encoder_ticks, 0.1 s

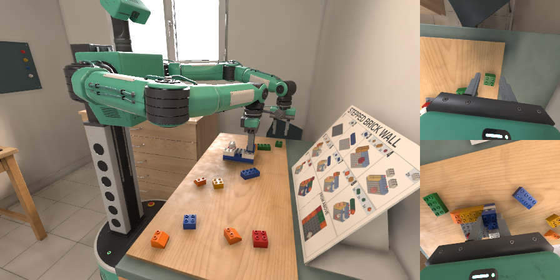R joints 87 21 -91 86 -93 87 67, 627 -47 86, 0 0 -100, -2 -100 0, 31. L joints 92 25 -102 65 97 -80 -58, 742 191 73, 0 -1 -100, 99 -12 0, 44. Torso joints 627. Base. Camera 690 -795 406, -28 89 -37, 96 30 -1
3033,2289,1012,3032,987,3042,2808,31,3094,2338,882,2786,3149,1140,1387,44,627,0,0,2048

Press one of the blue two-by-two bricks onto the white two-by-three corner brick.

3033,2290,1012,3032,987,3042,2808,0,3094,2338,882,2786,3149,1140,1387,44,627,0,0,2048
